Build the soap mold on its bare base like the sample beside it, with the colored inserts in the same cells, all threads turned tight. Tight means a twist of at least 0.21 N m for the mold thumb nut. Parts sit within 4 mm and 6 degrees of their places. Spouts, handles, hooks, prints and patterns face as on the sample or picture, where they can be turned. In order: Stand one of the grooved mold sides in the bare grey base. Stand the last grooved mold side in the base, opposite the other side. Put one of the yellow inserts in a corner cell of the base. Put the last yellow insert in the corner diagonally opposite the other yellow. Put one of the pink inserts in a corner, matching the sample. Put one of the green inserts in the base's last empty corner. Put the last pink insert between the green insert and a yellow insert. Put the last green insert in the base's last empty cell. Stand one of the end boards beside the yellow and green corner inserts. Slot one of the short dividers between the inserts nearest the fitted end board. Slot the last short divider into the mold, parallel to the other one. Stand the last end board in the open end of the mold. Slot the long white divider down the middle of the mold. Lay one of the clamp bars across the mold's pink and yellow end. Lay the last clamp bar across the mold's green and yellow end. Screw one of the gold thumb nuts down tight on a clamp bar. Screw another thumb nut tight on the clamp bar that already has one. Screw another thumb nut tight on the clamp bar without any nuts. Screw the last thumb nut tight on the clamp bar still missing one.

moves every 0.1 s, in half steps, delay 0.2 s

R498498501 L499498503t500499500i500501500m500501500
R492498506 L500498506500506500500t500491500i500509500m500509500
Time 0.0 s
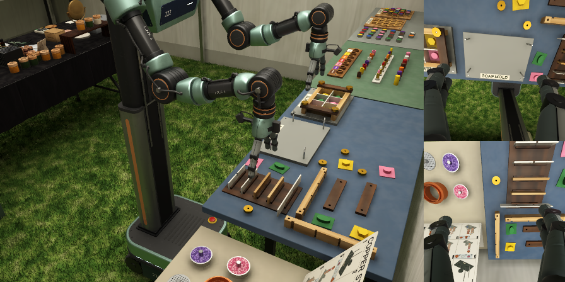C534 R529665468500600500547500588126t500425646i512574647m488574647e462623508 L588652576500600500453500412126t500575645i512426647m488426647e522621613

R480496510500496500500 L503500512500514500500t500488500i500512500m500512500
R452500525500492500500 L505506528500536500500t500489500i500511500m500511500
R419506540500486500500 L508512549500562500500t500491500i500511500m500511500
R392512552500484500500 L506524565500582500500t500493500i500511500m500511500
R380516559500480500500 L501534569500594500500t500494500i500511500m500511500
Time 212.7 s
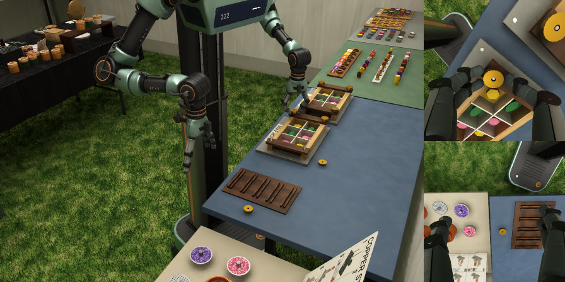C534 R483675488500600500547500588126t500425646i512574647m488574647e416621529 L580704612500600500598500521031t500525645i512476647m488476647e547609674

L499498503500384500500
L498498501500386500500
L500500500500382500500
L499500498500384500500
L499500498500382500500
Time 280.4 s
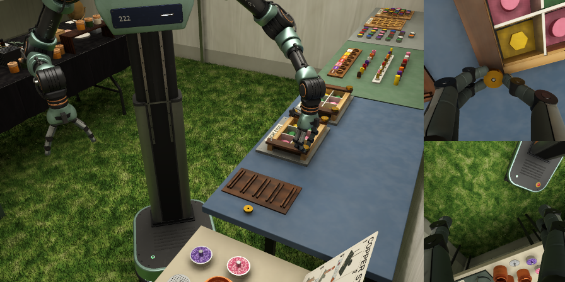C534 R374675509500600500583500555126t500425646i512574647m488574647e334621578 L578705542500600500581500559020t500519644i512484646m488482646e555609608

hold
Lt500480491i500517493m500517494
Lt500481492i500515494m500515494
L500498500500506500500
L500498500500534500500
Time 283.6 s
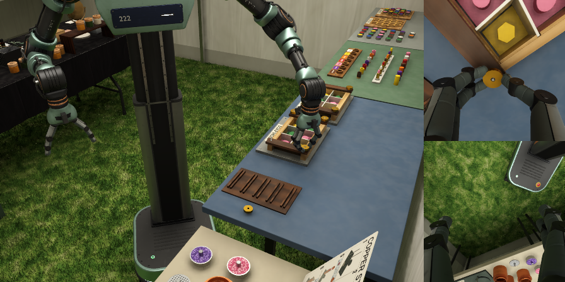C534 R374675509500600500583500555126t500425646i512574647m488574647e334621578 L579705542500600500596500527018t500518644i512483645m488483646e555610608

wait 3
L497496503
hold
hold
L497494503499536498500
L496494502499566498500
L496496502500554500500
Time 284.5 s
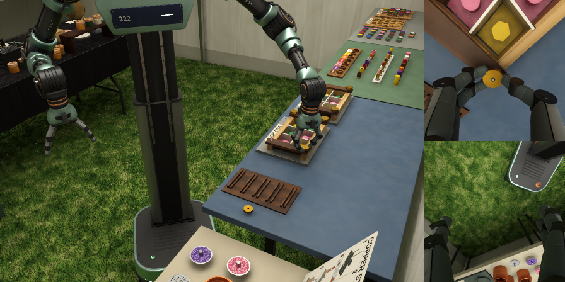C534 R374675509500600500583500555126t500425646i512574647m488574647e334621578 L579705542499600500598501519018t500518644i512483645m488483646e555610608

L497496503500524500500
hold
hold
L497494503502498499500t500479490i500517494m500516494
L497494503502496499500t500492497i500506498m500506498
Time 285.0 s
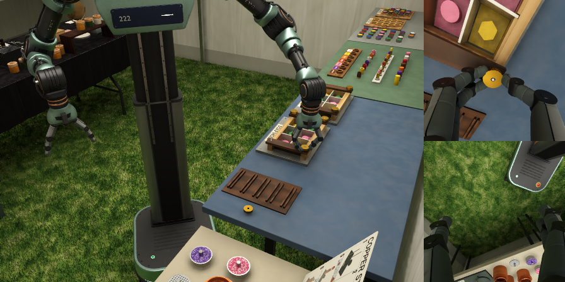C534 R374675509500600500583500555126t500425646i512574647m488574647e334621578 L579705541499600500599500488018t500518644i512483645m488483646e555609608

L497496503499496498500t500501500i500499500m500499500
L497496503499490498500t500502500i500498500m500498500
L499496503500464500500t500503500i500497500m500497500
L499496503500434500500
L499498503500420500500
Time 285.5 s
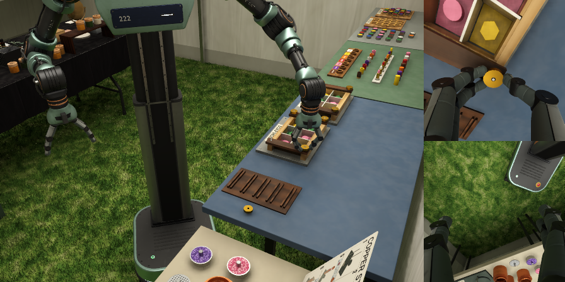C534 R374675509500600500583500555126t500425646i512574647m488574647e334621578 L579705542500600500600500493022t500520644i512481646m488481646e555610608

L499498503500418500500t500498501i500503501m500503500
L499498503500416500500t500495501m500504501
L498498501500422500500t500497501
L498498501500446500500t500501500i500505500m500499500
Lt500494498i500505498m500506498
